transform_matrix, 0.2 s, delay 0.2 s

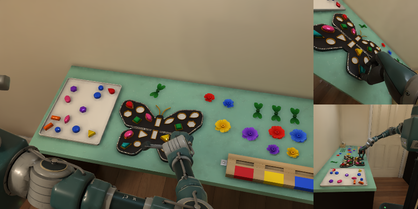R 478 -306 809, 4 1 -100, 95 31 4, 4, tips 15 33 124, 16 61 126, 7 44 66, -10 42 59, -21 41 54. Base. Camera -218 -618 1967, 57 31 -76, 44 -90 -4
matrix: -0.308 0.951 0.040 0.478 0.952 0.308 0.006 -0.306 -0.006 0.040 -0.999 0.809; gripper: 0.004; thumb: 0.015 0.033 0.124; index: 0.016 0.061 0.126; middle: 0.007 0.044 0.066; ring: -0.010 0.042 0.059; little: -0.021 0.041 0.054
base: 0.000 0.000 0.000

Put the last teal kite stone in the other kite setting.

matrix: -0.304 0.952 0.035 0.478 0.953 0.304 0.007 -0.307 -0.005 0.036 -0.999 0.808; gripper: 0.007; thumb: 0.015 0.032 0.124; index: 0.016 0.063 0.126; ring: -0.010 0.041 0.059; little: -0.022 0.041 0.054
